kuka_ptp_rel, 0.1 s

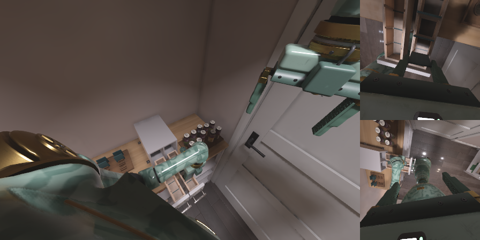R joints 124 20 -93 100 -94 114 -137, 346 -43 1492, 0 0 -100, 0 -100 0, 110. L joints 11 6 -31 89 58 -131 142, 332 128 994, -13 7 -99, 89 -44 -14, 55. Torso joints 619. Base. Head 32 45. Camera 83 43 1661, 61 37 -70, 52 -85 0

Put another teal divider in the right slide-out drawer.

L: PTP_REL {A1 0.09, A2 -0.03, A3 -0.08, A4 -0.21, A5 -0.11, A6 0.21, A7 -0.09}
L: GRIP(47.0)
